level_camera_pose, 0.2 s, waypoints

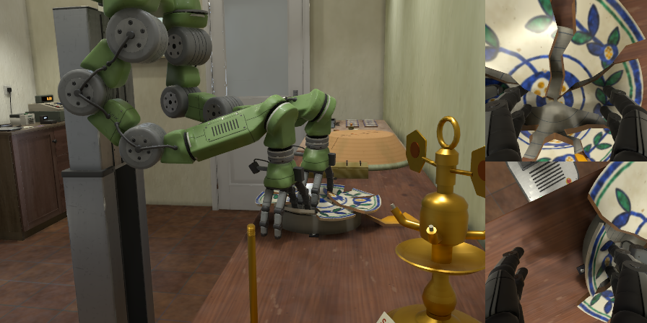R 94 344 1034, 8 99 12, 57 -14 81, 126, tips 19 -73 147, 18 73 146, -18 73 146, -18 -73 147. L 186 339 1180, 0 99 14, 47 -13 87, 114, tips 19 65 147, 18 -65 146, -18 -65 147, -18 65 146. Base. Camera 392, -1 19 98, 100 3 0
R524586509508599512557486581126t500500500i500500500m500500500r500500500 L547585545500599514547487587114t500500500i500500500m500500500r500500500 B500500500

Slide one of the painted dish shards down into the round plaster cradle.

R523586508508599511557487581115i500495502m500498502r500501500 L547586545499599514547488588114r500502500
